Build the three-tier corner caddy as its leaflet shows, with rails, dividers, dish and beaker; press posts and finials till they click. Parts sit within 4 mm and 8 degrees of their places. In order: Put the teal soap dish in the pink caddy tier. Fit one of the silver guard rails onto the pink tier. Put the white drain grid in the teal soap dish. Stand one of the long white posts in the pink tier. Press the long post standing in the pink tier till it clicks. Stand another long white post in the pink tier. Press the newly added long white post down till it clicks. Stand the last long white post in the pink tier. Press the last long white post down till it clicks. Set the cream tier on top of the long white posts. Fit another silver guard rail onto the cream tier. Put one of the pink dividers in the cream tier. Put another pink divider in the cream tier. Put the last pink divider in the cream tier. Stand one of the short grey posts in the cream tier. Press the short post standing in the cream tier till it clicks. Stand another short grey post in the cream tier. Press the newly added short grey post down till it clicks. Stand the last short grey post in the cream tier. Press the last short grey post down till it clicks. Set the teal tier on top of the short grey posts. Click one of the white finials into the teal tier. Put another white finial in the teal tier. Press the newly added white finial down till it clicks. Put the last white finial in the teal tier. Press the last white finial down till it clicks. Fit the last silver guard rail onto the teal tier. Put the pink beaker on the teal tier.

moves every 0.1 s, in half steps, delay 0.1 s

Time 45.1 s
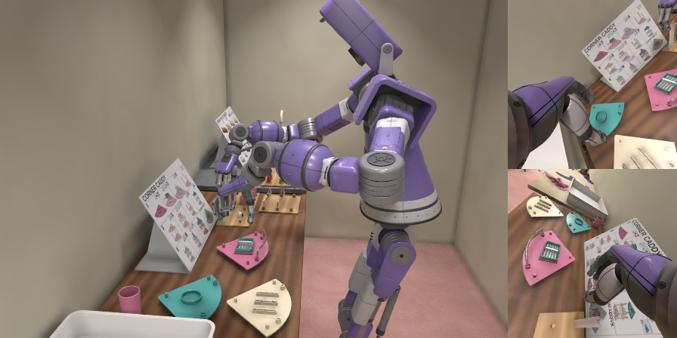C518 R473649650500600499445499416032t515524624i523571626m507570625r490540566e556604684 L487627530500600501592500462070t515496624i524411625m507411625r490460566e568580473

R475484568502516500500
R485510542
R492528520502504501500
R497524505
hold
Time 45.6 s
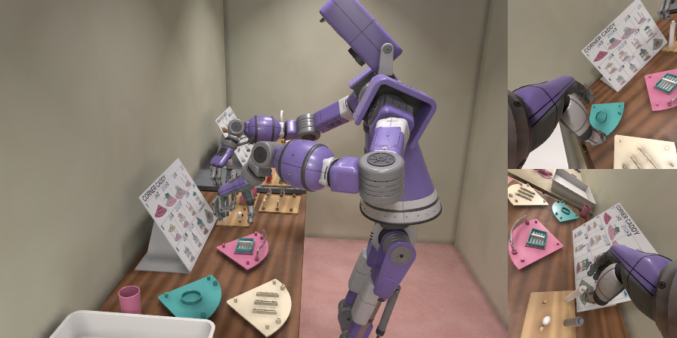C518 R470651661500600500439500421032t515524624i523571626m507570625r490540566e555603684 L487628530500600501592500462070t515496624i524411625m507411625r490460566e568580473

hold
hold
hold
R500518500
R500538500500500498500
R500552500
